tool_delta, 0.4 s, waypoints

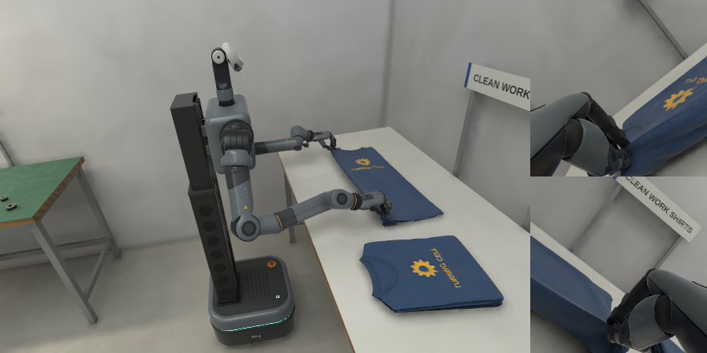R 377 792 999, 52 85 9, 84 -53 12, 0, tips 16 37 125, 24 52 125, 6 53 125, -13 48 121. L 290 793 1593, 52 85 8, -84 53 -12, 0, tips 16 -36 124, 24 -52 125, 6 -53 126, -13 -48 121. Base. Camera 1655, -5 51 86, 99 11 0

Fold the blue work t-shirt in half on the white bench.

R500472504499500500501t503524491i499487495m500493497r500501500 L500528505501500500499t503478492i499512495m500508496r500499500 B500500500
